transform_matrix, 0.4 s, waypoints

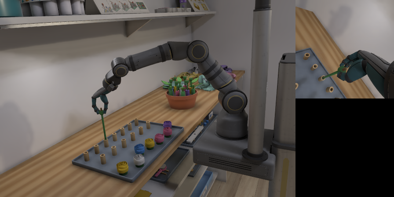R 538 302 176, 0 0 -100, 98 20 0, 15, tips 13 24 104, 20 52 105, 5 53 105. Base. Camera -167 1029 524, 51 -81 -30, -85 -51 -8
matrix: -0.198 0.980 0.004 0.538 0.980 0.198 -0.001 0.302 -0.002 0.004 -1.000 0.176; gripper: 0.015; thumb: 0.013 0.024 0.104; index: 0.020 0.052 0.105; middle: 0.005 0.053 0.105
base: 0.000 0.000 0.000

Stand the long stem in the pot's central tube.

matrix: -0.172 0.985 0.004 0.545 0.985 0.172 -0.002 0.273 -0.002 0.004 -1.000 0.227; gripper: 0.001; thumb: 0.014 0.036 0.101; index: 0.019 0.045 0.103; middle: 0.005 0.047 0.103
